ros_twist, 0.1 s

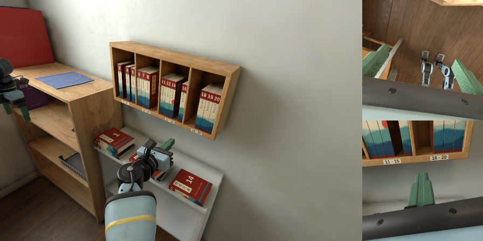R 601 -454 282, 99 -14 0, -14 -98 14, 0. L 505 249 222, 0 0 -100, 0 -100 0, 110. Base. Camera 128 -628 685, 82 25 -52, 36 -93 12

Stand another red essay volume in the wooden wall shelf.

right_twist: {linear: {x: -0.065, y: 0.044, z: -0.006}, angular: {x: -0.34, y: 0.10, z: -0.04}}
right_gripper: {position: 0.036}
left_twist: {linear: {x: 0.000, y: 0.000, z: 0.000}, angular: {x: 0.00, y: 0.00, z: 0.00}}
left_gripper: {position: 0.110}
cmd_vel: {linear: {x: 0.000, y: 0.000}, angular: {z: 0.00}}
